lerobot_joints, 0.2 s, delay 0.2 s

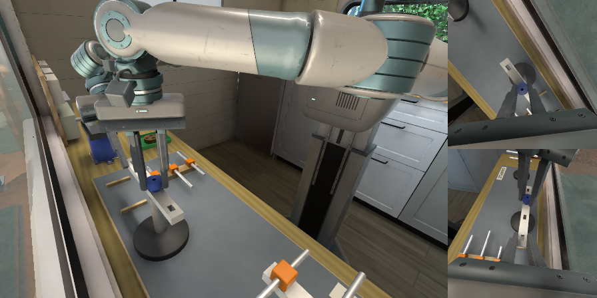R joints 89 42 -88 72 -57 70 -62, 730 -195 150, 2 63 -77, 100 -5 -1, 24. L joints 97 -5 -93 45 -82 93 110, 736 -71 167, -1 0 -100, 87 -50 -1, 28. Torso joints 751. Base. Camera 872 259 436, -61 -62 -49, -73 68 5
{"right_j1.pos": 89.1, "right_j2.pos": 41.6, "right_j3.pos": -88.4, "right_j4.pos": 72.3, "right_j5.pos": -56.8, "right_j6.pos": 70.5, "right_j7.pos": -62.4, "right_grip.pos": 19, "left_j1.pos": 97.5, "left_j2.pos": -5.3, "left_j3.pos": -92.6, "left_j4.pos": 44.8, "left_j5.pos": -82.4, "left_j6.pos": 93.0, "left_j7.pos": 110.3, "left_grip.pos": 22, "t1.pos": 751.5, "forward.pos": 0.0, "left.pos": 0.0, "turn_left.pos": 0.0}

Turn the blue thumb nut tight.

{"right_j1.pos": 89.1, "right_j2.pos": 41.4, "right_j3.pos": -88.4, "right_j4.pos": 71.9, "right_j5.pos": -56.7, "right_j6.pos": 70.8, "right_j7.pos": -62.8, "right_grip.pos": 0, "left_j1.pos": 97.0, "left_j2.pos": -5.2, "left_j3.pos": -91.4, "left_j4.pos": 45.1, "left_j5.pos": -83.9, "left_j6.pos": 93.4, "left_j7.pos": 54.5, "left_grip.pos": 0, "t1.pos": 751.5, "forward.pos": -0.1, "left.pos": 0.0, "turn_left.pos": 0.0}
